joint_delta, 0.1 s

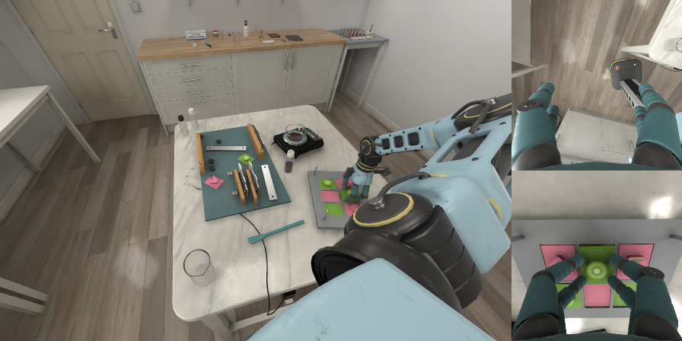R joints 39 105 -89 83 -65 45 13, 216 -649 47, 0 0 -100, -70 71 0, 32, tips 19 -24 131, 19 24 131, -19 24 131, -19 -24 131. L joints 169 69 -135 102 121 -115 109, 358 370 475, 0 0 -100, -19 -98 0, 112, tips 19 66 131, 19 -66 131, -19 -66 131, -19 66 131. Torso joints 812. Base. Head -43 46. Camera 111 -56 654, 51 -48 -71, -68 -73 0

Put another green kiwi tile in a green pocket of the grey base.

R498493495494503494498485t500514496i500480493m500480493r500520493 B500500500
